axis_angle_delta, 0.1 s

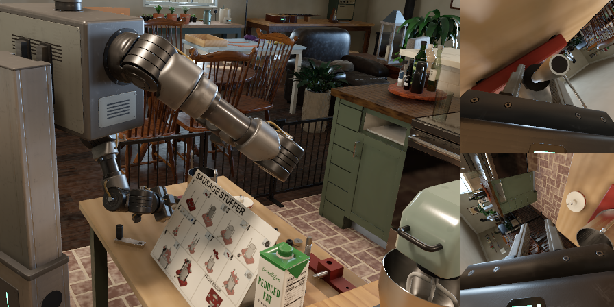R 545 -190 320, 82 0 -58, -58 0 -82, 29. L 438 -24 56, 90 9 -43, 27 65 71, 45. Base. Camera -721 -1045 852, 77 53 -36, 59 -80 7

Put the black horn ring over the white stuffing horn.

right position: 0.0 0.0 0.0
left position: 0.0 0.0 0.1; rotation: -0.47 -0.88 -0.05 0.1; gripper: 6.0
base: 0.0 0.0 0.0
